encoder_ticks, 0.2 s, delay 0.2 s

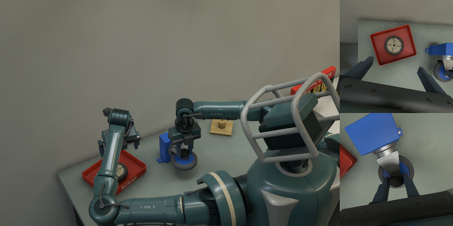R joints 88 -14 -87 53 -94 91 -111, 478 136 111, 0 0 -100, -3 -100 0, 34. L joints 68 68 -49 103 -102 95 26, 491 380 204, 33 -2 -94, -5 -100 0, 110. Torso joints 400. Base. Camera -751 670 1428, 71 -28 -64, -37 -93 -1
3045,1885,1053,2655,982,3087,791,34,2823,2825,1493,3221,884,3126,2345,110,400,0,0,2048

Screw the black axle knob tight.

3043,1885,1058,2654,978,3089,1360,23,2824,2825,1493,3222,884,3127,2345,110,400,0,0,2048
